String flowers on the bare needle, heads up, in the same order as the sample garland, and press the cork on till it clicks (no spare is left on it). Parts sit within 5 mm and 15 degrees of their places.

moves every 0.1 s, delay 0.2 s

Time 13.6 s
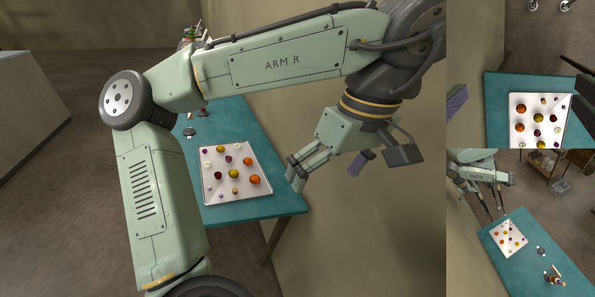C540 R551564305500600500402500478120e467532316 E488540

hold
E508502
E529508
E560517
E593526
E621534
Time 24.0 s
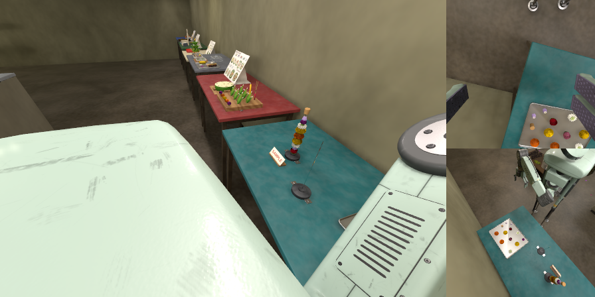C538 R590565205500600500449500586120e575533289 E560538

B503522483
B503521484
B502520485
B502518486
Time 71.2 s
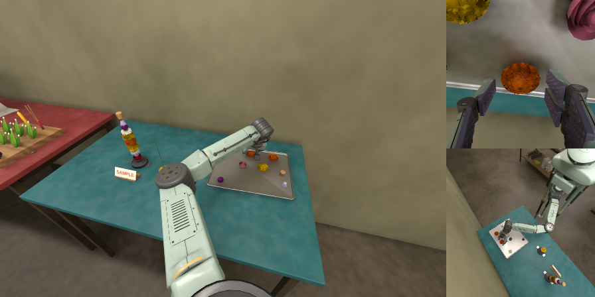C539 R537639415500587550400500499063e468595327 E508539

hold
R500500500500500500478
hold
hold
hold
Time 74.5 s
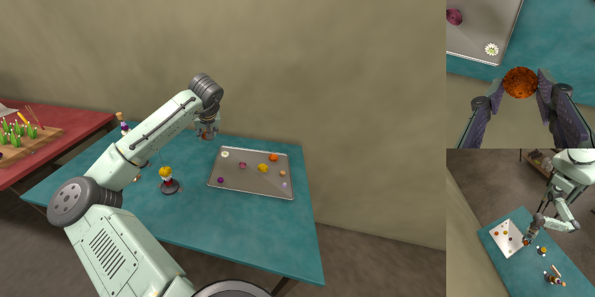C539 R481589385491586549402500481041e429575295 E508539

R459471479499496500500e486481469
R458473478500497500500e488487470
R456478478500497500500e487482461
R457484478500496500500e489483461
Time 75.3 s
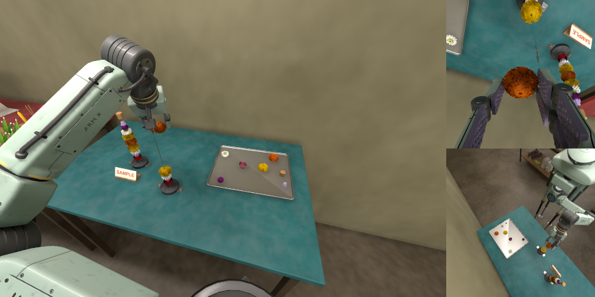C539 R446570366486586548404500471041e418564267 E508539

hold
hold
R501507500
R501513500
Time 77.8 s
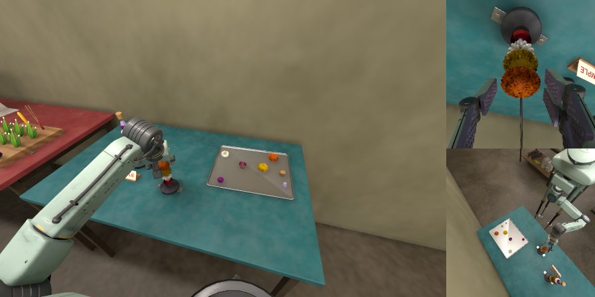C539 R443611364485587548404500471059e416588258 E508539

R522499468500501500500e498502481
R533503476500502500500e499501493
R543507494500504500500e501499514
R549509511499506500500e504497535
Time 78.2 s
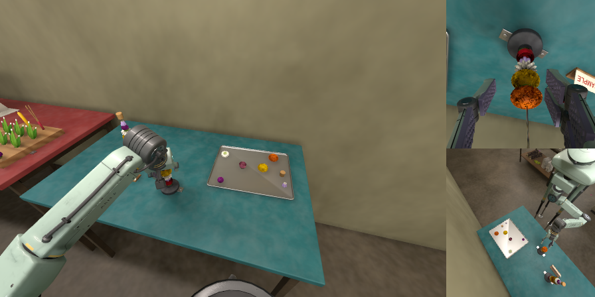C539 R452611353486586549404500472062e415589252 E508539

R551509519499506500500e508496547
R550510520499505500500e509497546
R551510520500505499500e514497547
R551509520500505499500e517498547
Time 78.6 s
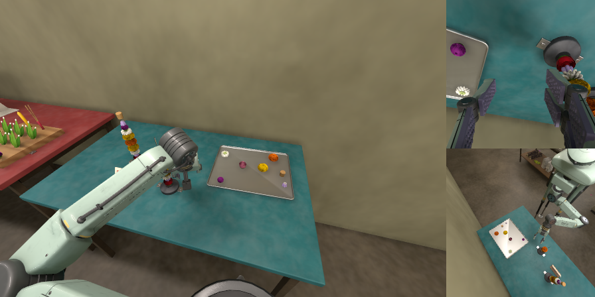C539 R474615359490587549402499480062e418588270 E508539

R552510520501505500500e520499547
R552510520501505500500e523499546
R550509519500505500500e526499544
R551509519500505500500e529501543
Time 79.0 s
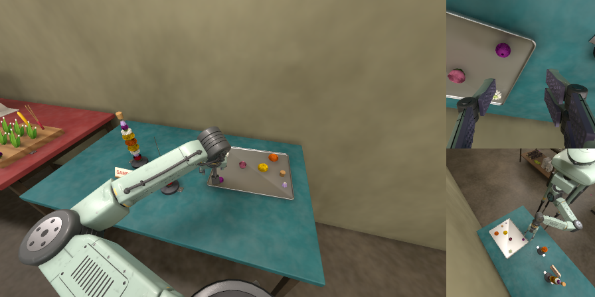C539 R496619368493587549401500487062e426587290 E508539

R551509519500506499500e529501538
R550510519501506499500e533500536
R551510520501505500500e535503535
R551510520500505500500e537503533
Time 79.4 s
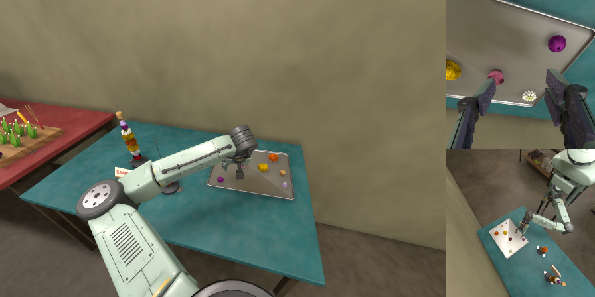C539 R518623377497587550400500495062e440587308 E508539

R551510519500506499500e539501530
R548509519501505499500e538501526
R540507516501504500500e532502520
R529505511501503500500e523502513
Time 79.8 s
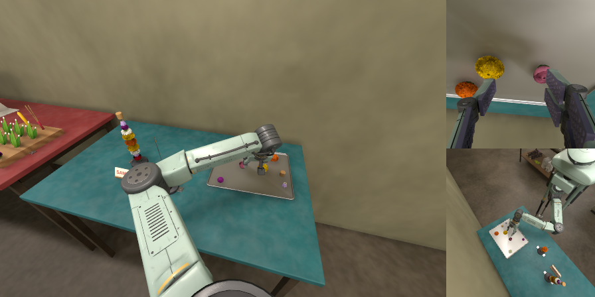C539 R540628386501587549400500502062e457587322 E508539

R515502506500502499500e511500506
R504500502500501499500e502500501
R500500500
hold
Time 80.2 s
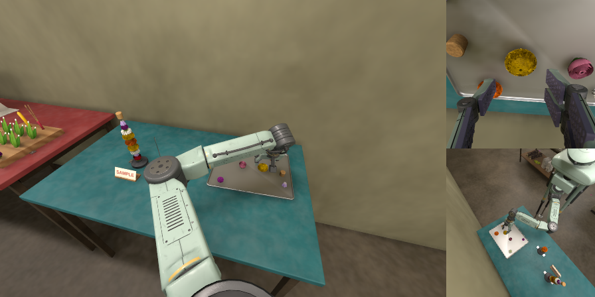C539 R548629389502587550400500505062e463587326 E508539

R500502500
R500510503
R500519506
R500522505
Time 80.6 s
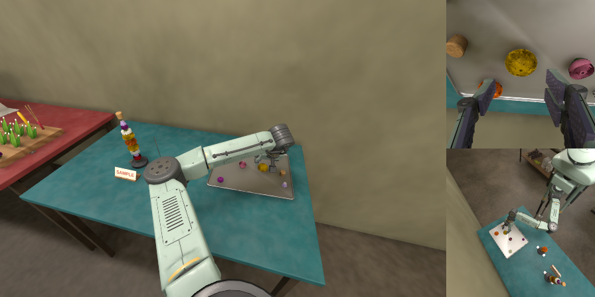C539 R548631389503587550400500505062e463588326 E508539

R500519502
R500514500
R500509500
R500505500
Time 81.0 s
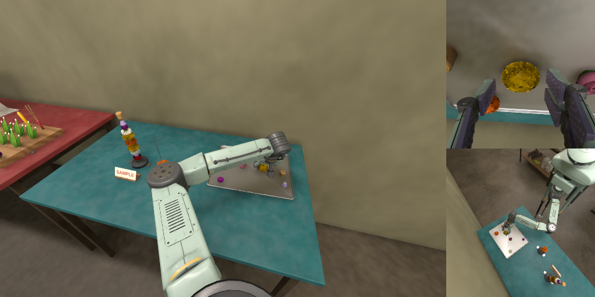C539 R548639391503587550400500505062e463593325 E508539

hold
hold
R500500500500500500478
hold
hold
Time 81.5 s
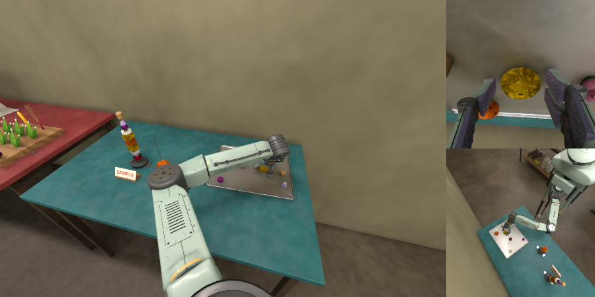C539 R548640391503587550400500505062e463594325 E508539

hold
hold
hold
hold
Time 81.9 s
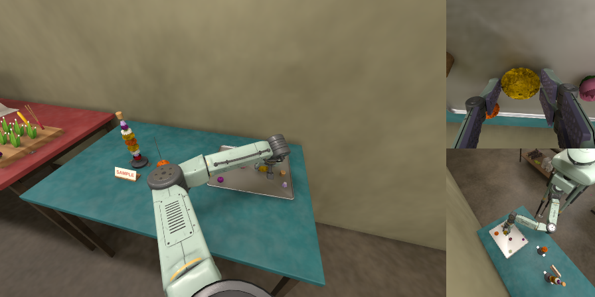C539 R548640391503587550400500505047e463594325 E508539

hold
hold
hold
hold
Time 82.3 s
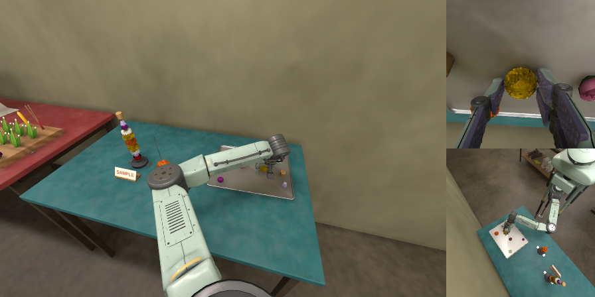C539 R548640391503587550400500505041e463594325 E508539

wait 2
R498486500e499490501
R495470499e497482501
R485459496500499500500e487478496
R473458493500497500500
R461462492500496500500
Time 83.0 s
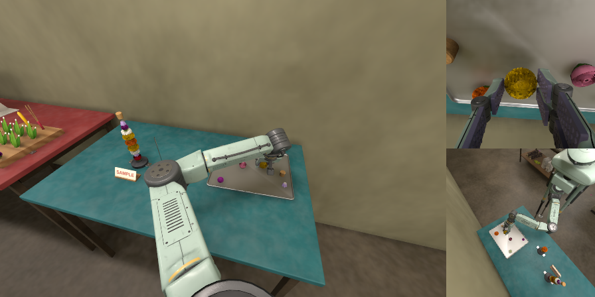C539 R545630390503587550400500505041e461588325 E508539

R455468490500496500500
R453470489500495500500e467487477
R454471489500495500500e469485476
R454472489499495501500e471487477
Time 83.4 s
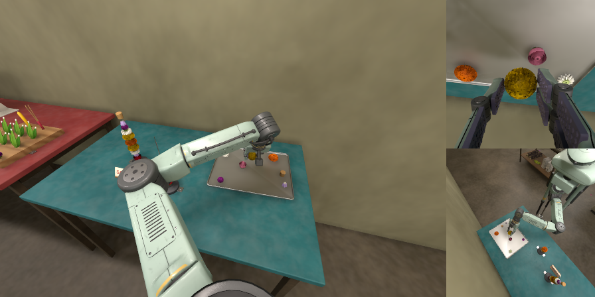C539 R527615385500586550400501498041e448582316 E508539

R454472489499496501500e474489475
R453472490500495500500e474490473
R453471490500495500500
R453471489499495501500
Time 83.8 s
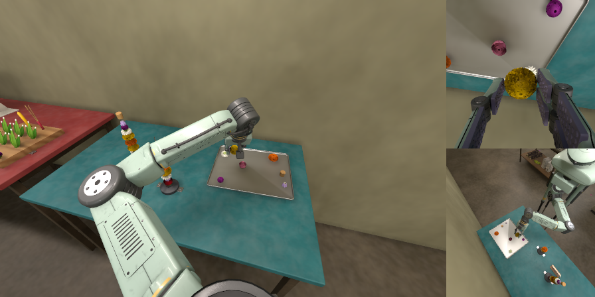C539 R507603380496586550400501492041e436578305 E508539

R454472489499495500500
R455472490500495500500e482489472
R454471490500496500500
R453471489500496501500e485480469
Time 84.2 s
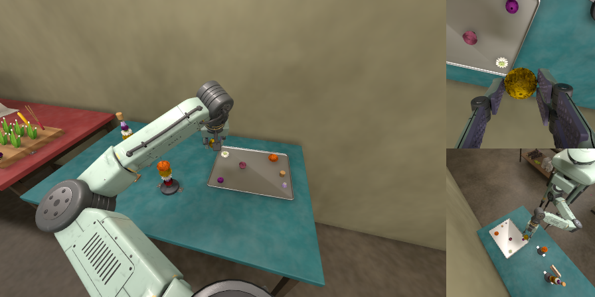C539 R488590375493587549401501485041e428574293 E508539

R455472489500495501500e487475468
R454472489500495500500e489480469
R454474489500496500500e491489473
R451477489500495500500e492495476
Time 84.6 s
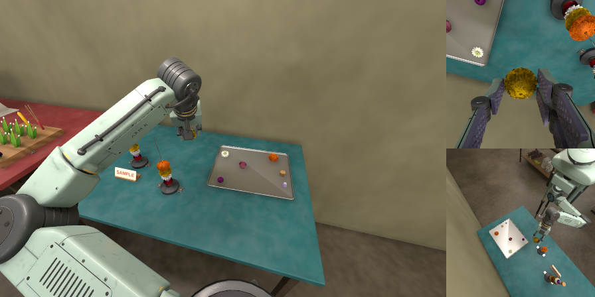C539 R468577370489587549402500478041e422565279 E508539

R452483489500495500500e493498478
R459492490500496500500e494502481
R469499492500497501500e495503484
R484502496500498501500
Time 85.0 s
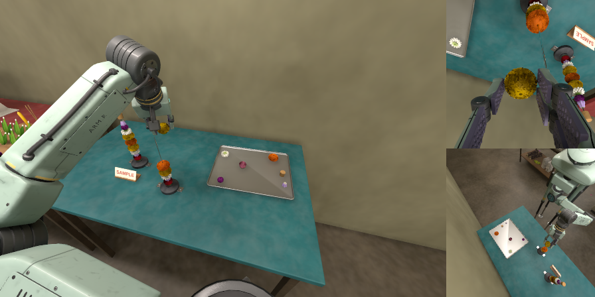C539 R447570365487587548404501472041e419565269 E508539

hold
hold
hold
hold
R500507500
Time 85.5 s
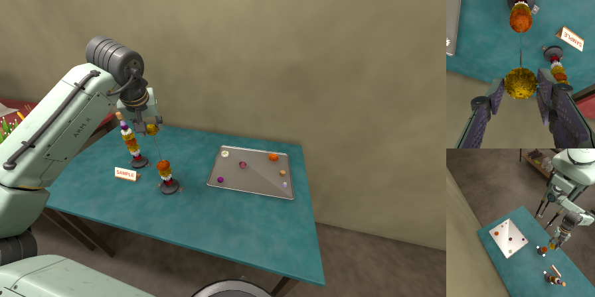C539 R443570364485587548404500470041e418565267 E508539

R500514500
R500517500
R500518500
R500527499
